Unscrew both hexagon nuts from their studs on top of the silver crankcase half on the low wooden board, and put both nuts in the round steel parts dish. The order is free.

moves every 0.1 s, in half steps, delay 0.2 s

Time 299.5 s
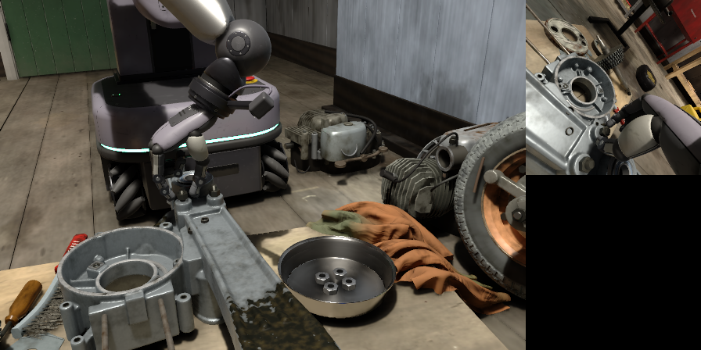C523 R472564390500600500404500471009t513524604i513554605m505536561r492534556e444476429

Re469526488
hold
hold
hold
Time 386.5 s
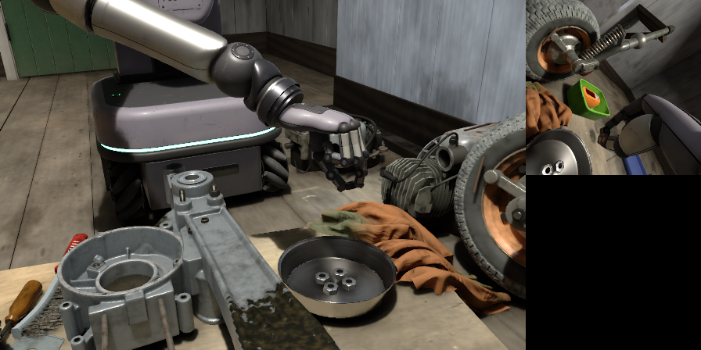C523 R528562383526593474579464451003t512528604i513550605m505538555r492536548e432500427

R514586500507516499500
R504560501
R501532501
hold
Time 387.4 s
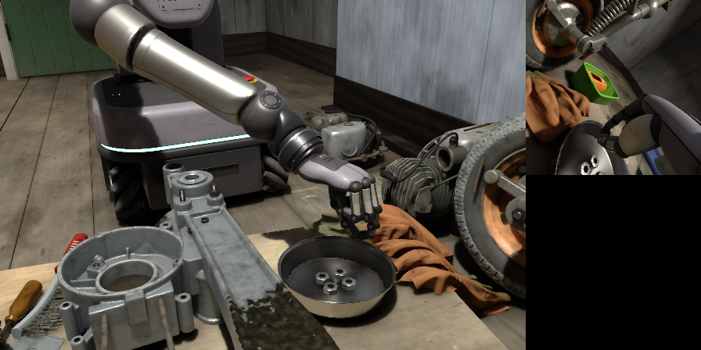C523 R531577383524594476572466440003t512528604i513550605m505538555r492536548e442511433

R500544500t502506499e499546501
R500552500e499554499
R500548500e499550499
R500532500
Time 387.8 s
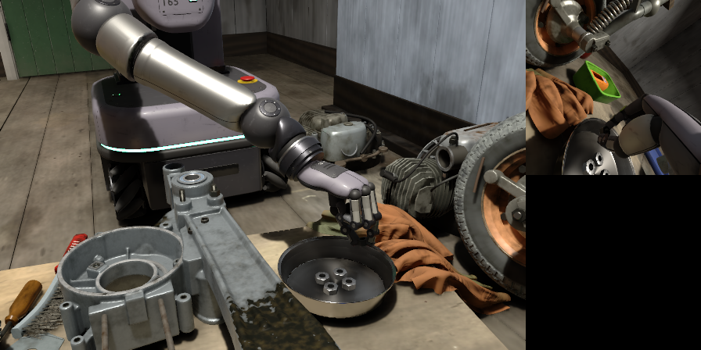C523 R531582383524594476572466440003t513528604i513550605m505538555r492536548e441518434

hold
hold
hold
hold
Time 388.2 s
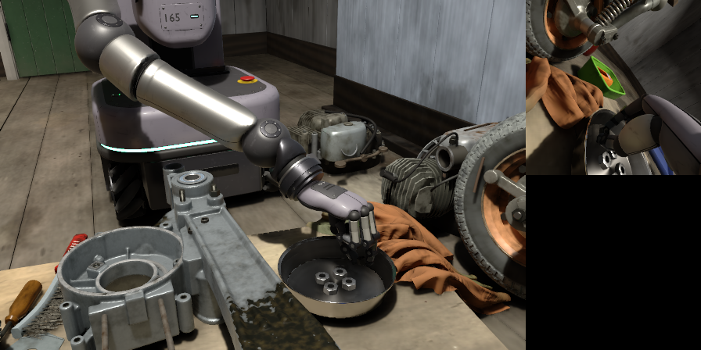C523 R531587382524594476572466440003t513528605i513550605m505538555r492536548e441522434

hold
R500504500
R500508500499500499500
R500510500
R500510500
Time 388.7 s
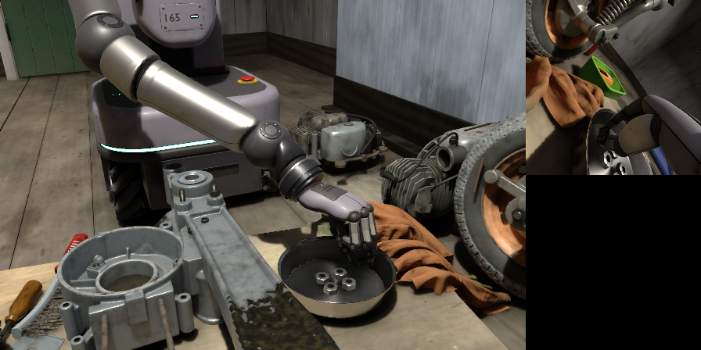C523 R531588382524594476572466440003t513528605i513550605m505538555r492536548e442522434

hold
R500504500t500505498i501495498
Rt500502500i500498500
Rt500499500i500501500
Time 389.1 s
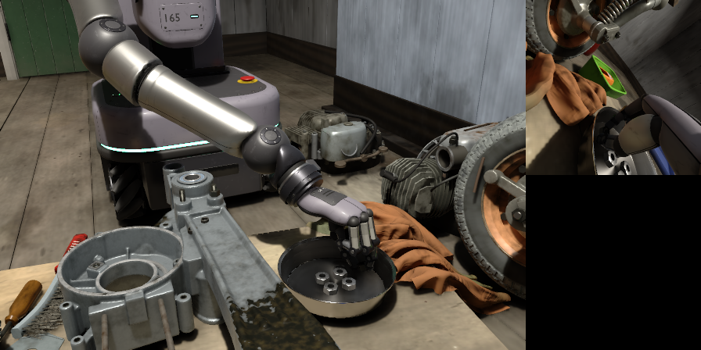C523 R531589382525594476572465440003t513528604i513550605m505538555r492536548e442524435

Rt500497500i500502500
Rt500496500i500503500
hold
Rt500496501
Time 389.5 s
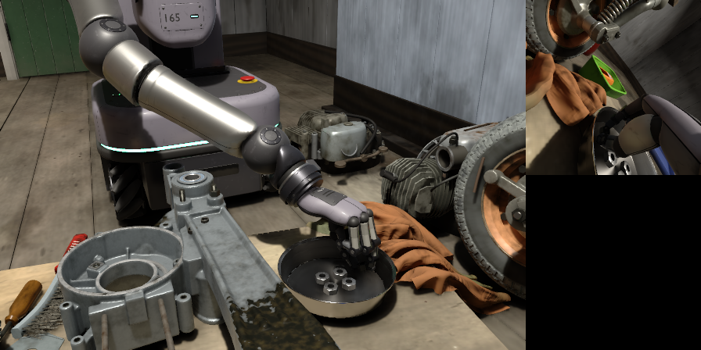C523 R531589382525594476572465440005t513528604i513553606m505538555r492536548e442524435

Rt500495501
hold
Rt500494501
Rt500493501
hold
Rt500493501
hold
Rt500493501
R500498500
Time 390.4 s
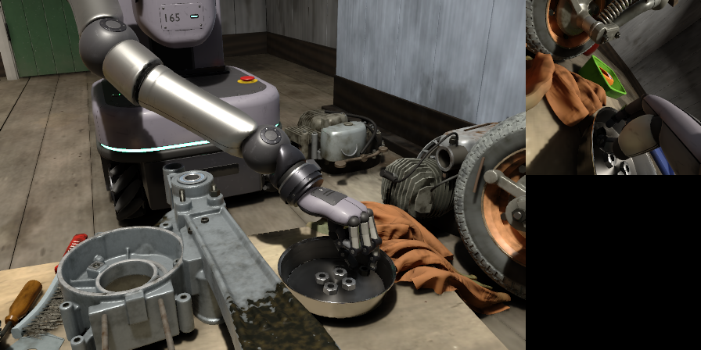C523 R531589382525594476572465440008t513525604i513554606m505538555r492536548e442524435

R500484500e500484500
R500466500e500468500
R500448500e499452499
R500444500t500503500m500499503r500499503e500446500
R500456500t500505500m500499504r500498505e501454501
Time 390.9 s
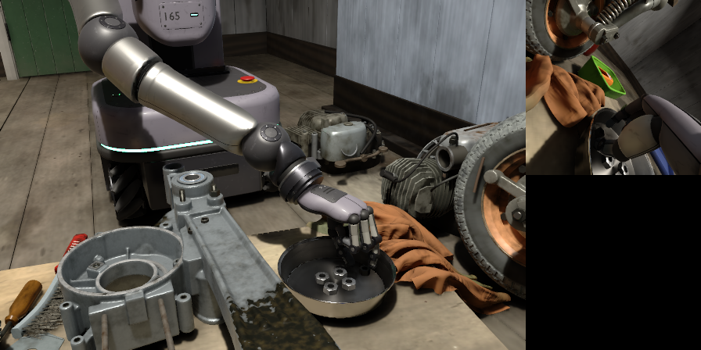C523 R531586382525594476572465440014t513519605i513554606m505538555r492536548e442520434

R500474500m500501504r500498505e503472503
Rm500501503r500499504
R499496501m500500502r500500503
Rm500500502
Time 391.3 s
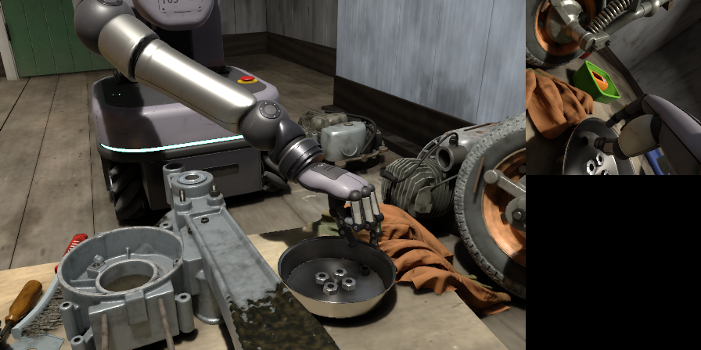C523 R531580382525594476572465440010t513523605i513555606m505537559r492534553e442514435

hold
Rm500500502
hold
R496482501500504500500
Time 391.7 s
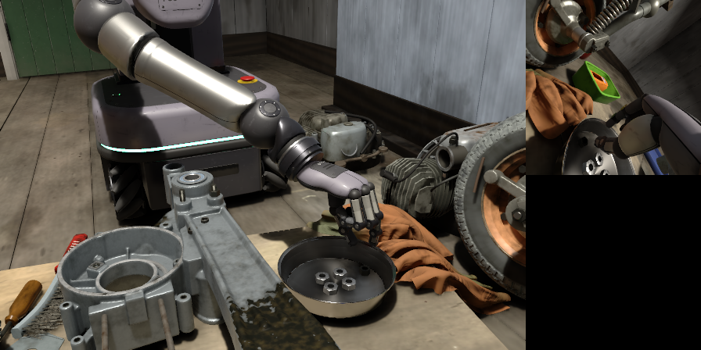C523 R531580382525594476572465440010t513524605i513555606m505537561r492534555e442514435

R489458503499510499500
R477422505497520497500
R469392508494528494500e432466468
R456372512497534494500e427462468
R445368515500538494500
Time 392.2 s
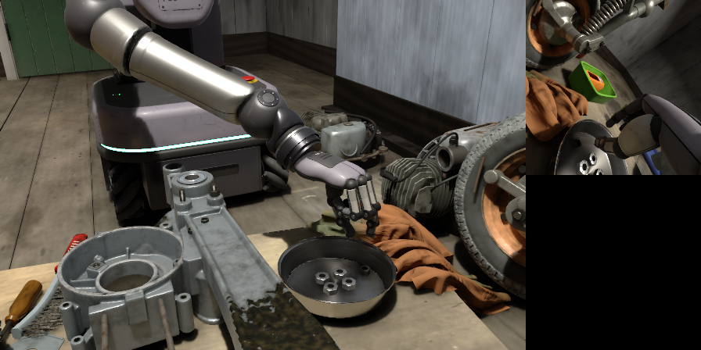C523 R529573383524593473568464436009t513524605i513555606m505537562r492534555e436510431

R425386518506542497500
R404416522513544502500
R385452526521544504500
R374482526527544507500e415486496
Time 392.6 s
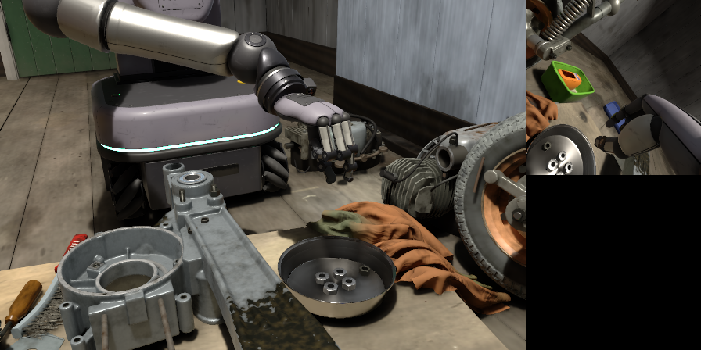C523 R520553385521593469552463423009t513524605i513555606m505537562r492534555e424504427

R370502527530542507500
R371514526531542509500
R382522523531542509500
R398528519531542512500
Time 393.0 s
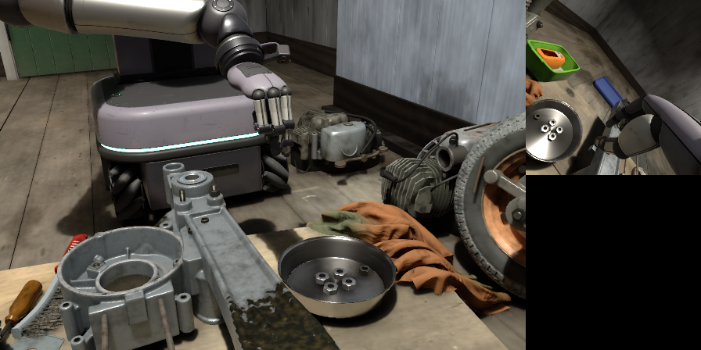C523 R500550389512597478532475409009t513524605i513555606m505537562r492534555e410502427

R428534515528538512500
R457534508524534510500e503514503
R482530504517528509500
R494524500513522507500
